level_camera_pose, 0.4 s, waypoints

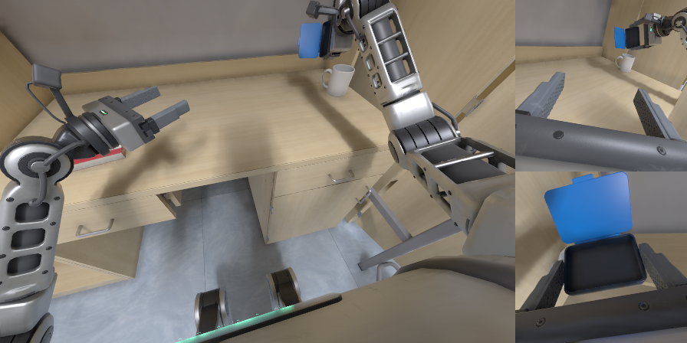R 217 142 638, 6 46 88, -2 -89 46, 91. L -184 176 334, 59 0 81, 81 1 -59, 88. Camera 348, 0 77 64, 100 0 0
R554535410506546588498411546091 L454544334559500581581501441088

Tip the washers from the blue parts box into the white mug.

R533545393498561579548431554082 L454544334559499581581500441088
